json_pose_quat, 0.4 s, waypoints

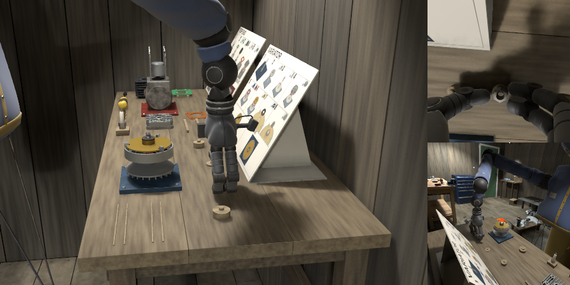R 757 -99 8, 2 0 -100, 24 -97 0, 25, tips 0 -25 159, 15 23 160, -15 23 160. Base. Camera 827 -1050 456, -9 94 -34, 100 9 0
{"arm": {"position": [0.757, -0.099, 0.008], "rotation": [0.001, 0.993, 0.122, 0.008], "gripper": 0.025, "thumb": [0.000, -0.025, 0.159], "index": [0.015, 0.023, 0.160], "middle": [-0.015, 0.023, 0.160]}, "base": [0.000, 0.000, 0.000]}

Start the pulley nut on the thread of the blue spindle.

{"arm": {"gripper": 0.012, "thumb": [0.000, -0.018, 0.159], "index": [0.015, 0.015, 0.160], "middle": [-0.015, 0.015, 0.160]}}
